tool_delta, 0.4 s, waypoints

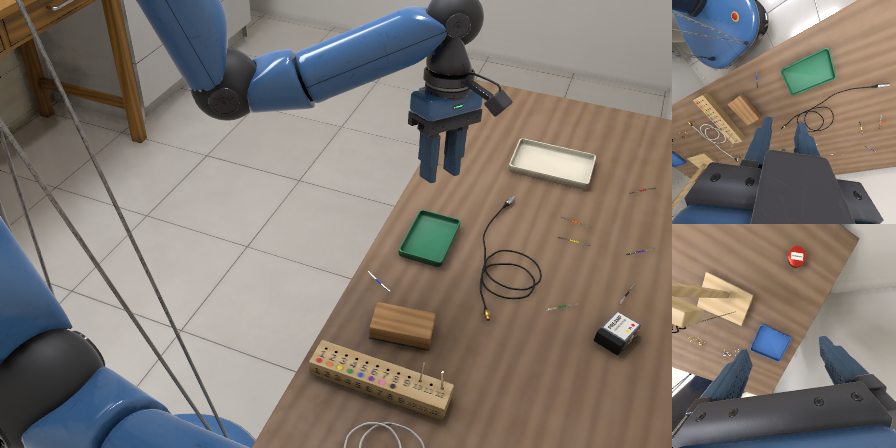R 39 618 158, 7 100 -5, 23 -6 -97, 94. L 156 623 857, 0 99 -14, 86 8 51, 34. Camera 815, 0 65 76, 100 0 0

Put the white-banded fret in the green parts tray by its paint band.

R500500500 L400429546520481551481
